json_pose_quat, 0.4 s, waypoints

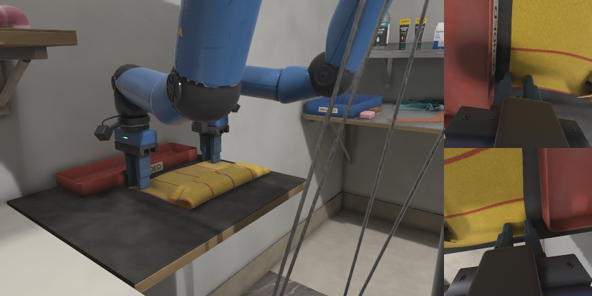R 518 -157 14, -1 0 -100, 100 1 -1, 24. L 515 86 14, 0 0 -100, -100 -1 0, 24. Base. Camera -124 518 293, 64 -72 -26, -75 -66 -2
{"right": {"position": [0.518, -0.157, 0.014], "rotation": [0.002, -0.704, -0.710, 0.003], "gripper": 0.024}, "left": {"position": [0.515, 0.086, 0.014], "rotation": [0.001, -0.710, 0.704, 0.002], "gripper": 0.024}, "base": [0.000, 0.000, 0.000]}

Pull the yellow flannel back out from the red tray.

{"right": {"position": [0.518, -0.157, 0.010], "rotation": [0.001, -0.704, -0.710, 0.002], "gripper": 0.014}, "left": {"position": [0.515, 0.086, 0.010], "rotation": [0.002, -0.710, 0.704, 0.000], "gripper": 0.014}}
